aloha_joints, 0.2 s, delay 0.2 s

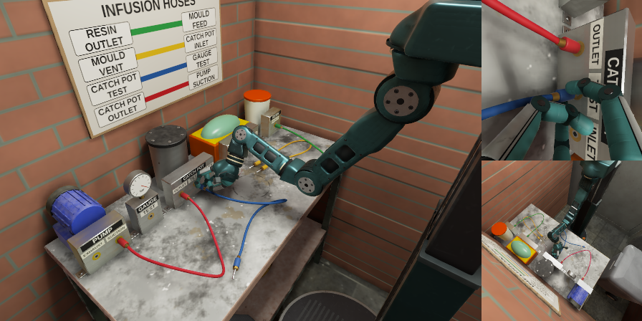R joints -2 22 86 39 -106 15, 584 149 49, 61 46 -65, 79 -39 47, 25, tips 0 30 106, 13 7 149, -15 9 150. Torso joints 710. Base. Camera -16 649 705, 53 -63 -57, -77 -64 0
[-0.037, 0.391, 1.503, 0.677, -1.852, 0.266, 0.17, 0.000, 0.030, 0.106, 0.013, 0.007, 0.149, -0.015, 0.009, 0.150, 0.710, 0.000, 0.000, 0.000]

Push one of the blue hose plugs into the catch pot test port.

[-0.040, 0.442, 1.417, 0.669, -1.817, 0.245, 0.07, 0.000, 0.030, 0.105, 0.002, 0.002, 0.142, -0.002, 0.002, 0.142, 0.710, 0.000, 0.000, 0.000]
